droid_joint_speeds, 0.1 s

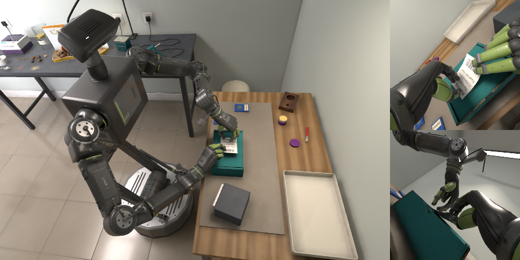R joints 48 41 -89 96 -118 -35 159, 483 4 906, 61 69 -39, 7 45 89, 0, tips 15 39 123, 23 54 124, 7 54 125, -10 43 56, -22 41 51. L joints 56 33 -67 113 32 -85 63, 492 85 899, 1 -1 -100, -99 10 -1, 21, tips 15 -29 124, 24 -65 126, 6 -65 125, -10 -40 66, -22 -39 60. Torso joints 424. Base. Camera 607 -579 1764, -24 60 -76, 96 27 -9

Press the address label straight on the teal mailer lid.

[0.00, 0.00, 0.00, 0.00, 0.00, 0.00, 0.00, 0.77, 0.000, -0.038, 0.008, 0.000, 0.000, 0.000, 0.000, 0.000, 0.000, 0.000, -0.030, 0.020, 0.010, -0.020, 0.020, -0.07, 0.02, -0.03, -0.05, -0.07, 0.10, -0.01, 0.78, 0.000, 0.000, 0.000, 0.000, 0.000, 0.000, 0.000, 0.000, 0.000, 0.000, 0.000, 0.000, 0.000, 0.000, 0.000, 0.000, 0.000, 0.000, 0.00]
